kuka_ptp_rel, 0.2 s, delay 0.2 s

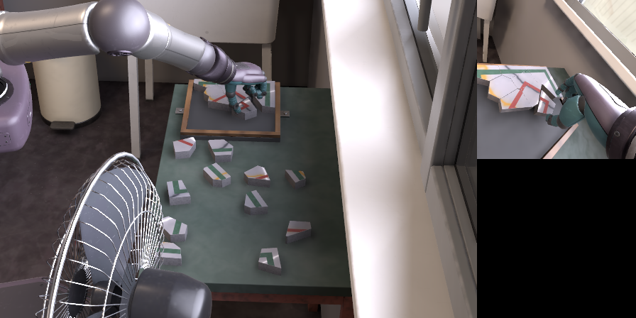R joints 36 72 55 100 -142 22 86, 634 109 53, 19 9 -98, 89 41 20, 33, tips 14 14 124, 14 80 125, 7 43 72, -10 40 62, -22 39 56. Torso joints 694. Base. Camera 235 -1382 1052, 20 77 -60, 97 -24 1

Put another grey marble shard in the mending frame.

PTP_REL {A1 0.47, A2 0.66, A3 0.58, A4 0.25, A5 -1.06, A6 0.56, A7 0.16}
GRIP(33.1)
SET_middle({middle_x 0.0, middle_y -0.1, middle_z 1.3})
